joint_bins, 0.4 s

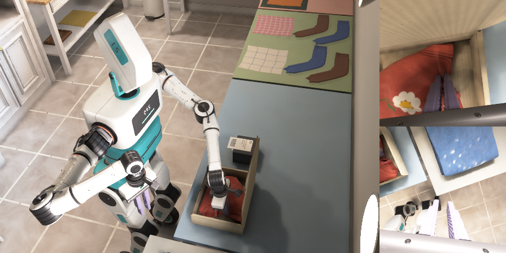R joints 132 81 -108 131 -70 103 71, 300 -329 277, 0 0 -100, -34 -94 0, 20. L joints 81 -16 -109 46 -94 77 -107, 518 -69 25, 11 14 -98, 14 -98 -12, 6. Torso joints 376. Base. Camera 868 -948 1452, -35 63 -69, 90 43 -7

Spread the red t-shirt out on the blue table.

128 128 128 128 128 128 128 40 134 137 131 144 129 127 135 13 128 128 128 128
